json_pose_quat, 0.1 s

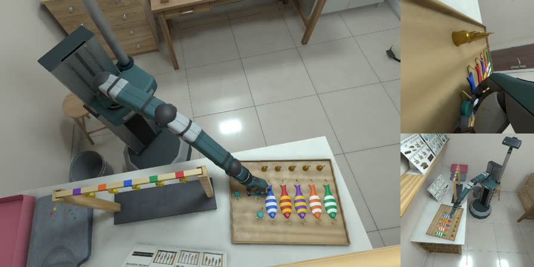R 852 82 785, 38 -40 -83, 73 68 0, 14, tips 17 26 106, 17 67 107, 6 43 74. Base. Camera 822 -142 1908, -32 25 -91, 77 63 -10
{"arm": {"position": [0.852, 0.082, 0.785], "rotation": [0.265, 0.380, 0.879, -0.114], "gripper": 0.014, "thumb": [0.017, 0.026, 0.106], "index": [0.017, 0.067, 0.107], "middle": [0.006, 0.043, 0.074]}, "base": [0.000, 0.000, 0.000]}

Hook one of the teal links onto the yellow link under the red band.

{"arm": {"position": [0.852, 0.081, 0.782], "rotation": [0.264, 0.379, 0.879, -0.116], "gripper": 0.000, "thumb": [0.017, 0.030, 0.104], "index": [0.018, 0.062, 0.105], "middle": [0.006, 0.043, 0.072]}}
